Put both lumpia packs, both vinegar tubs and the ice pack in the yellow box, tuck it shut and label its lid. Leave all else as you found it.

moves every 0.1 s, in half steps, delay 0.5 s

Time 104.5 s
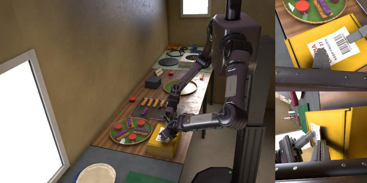C528 R519738559468548418517588545009e596668653 L511740543461579548578500562000e580649457

R518488545
R520482547500500500513 L504502503
R519468551 L508490513
R522456558500500500528 L512480528
R527444564 L515484536
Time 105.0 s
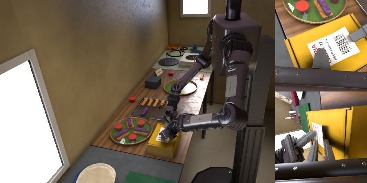C528 R520737562468547418517588544013e598667656 L511740543461578549578500562000e580649457

R531438567498500502537 L517498537
R527440564 L514512528
R522448558500500500514 L508520515
R516458543
R512470528 L502502500
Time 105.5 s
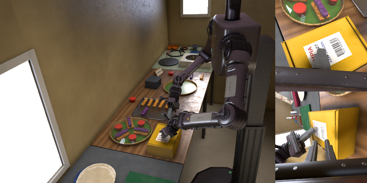C528 R526727578468548418518588545031e607660669 L513738547462579548578500562000e580650458

R508484515 L507492511
L513480524
L513484534
L515500534
L513514526
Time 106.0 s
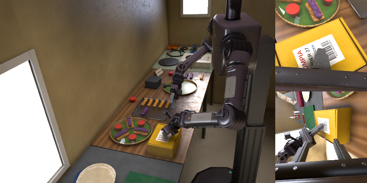C528 R531714591467548418517588544060e614648681 L514740552461579548578500562000e580653461

L508520515
L505514505
hold
hold
R500500500
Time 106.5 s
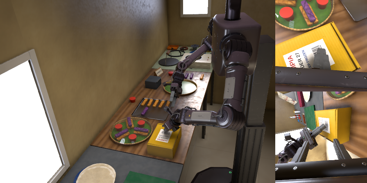C528 R532713592468547418517588544060e614647682 L517739560462579548578500562000e580656464

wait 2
L504484501
L504460499500500500509e492484485
L503438496
L507428493500500500531
L510416487
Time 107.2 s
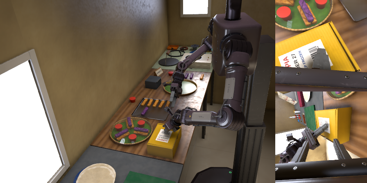C528 R532713592468547418517588544060e614647682 L518740560461578548578500562000e580657465

L512408484500500500533
L514412484
L512420486500500500515
L510436489
L507456493
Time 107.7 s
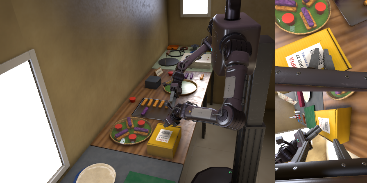C528 R532713592468547418517588544060e614647682 L519726560461579548578500562025e580650458

L505478497
hold
L502498500
hold
hold
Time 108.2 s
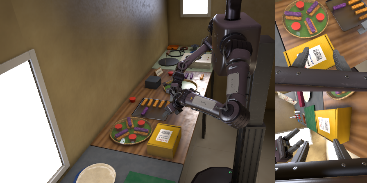C528 R532713592468547418517588544060e614647682 L521705556461579548578500563060e579641451

hold
hold
hold
hold
hold
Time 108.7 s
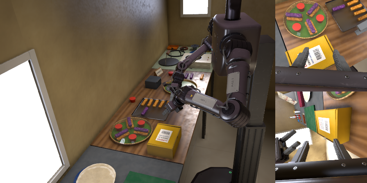C528 R532713592468547418517588544060e614647682 L522703556461579548578500562060e579641451

hold
hold
hold
hold
hold
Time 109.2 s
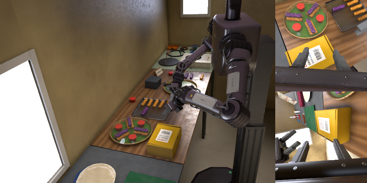C528 R532713592468547418517588544060e614647682 L522704556461579548578500562060e579641451

done
